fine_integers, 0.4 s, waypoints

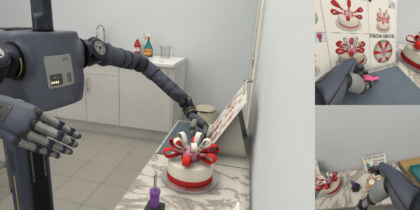R 480 -342 320, 7 76 -64, 100 -9 0, 96, tips 15 -12 123, 21 106 124, 4 106 125, -13 107 122, -28 104 102. L 497 433 20, 9 -70 -71, -99 -14 1, 0, tips 15 -36 124, 16 -59 125, 6 -43 72, -10 -40 64, -22 -40 58. Base. Camera 928 -715 545, -47 84 -29, 87 49 2
47997,-34204,32019,-17908,-16327,-8362,9600,1497,-1212,12304,2108,10572,12421,397,10637,12530,-1253,10674,12161,-2814,10439,10221,49664,43345,1976,18949,-16472,7772,0,1525,-3646,12419,1624,-5882,12500,587,-4330,7249,-983,-4009,6435,-2165,-3960,5797,0,0,0

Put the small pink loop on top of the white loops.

47990,-34236,32016,-17903,-16325,-8366,9600,1492,-1200,12307,2112,10562,12425,393,10631,12533,-1256,10666,12164,-2815,10434,10224,49672,43318,4744,18786,-16531,7818,4,1465,-3899,12403,1567,-5679,12551,587,-4330,6949,-983,-4109,6235,-2065,-3960,5597,0,14,1
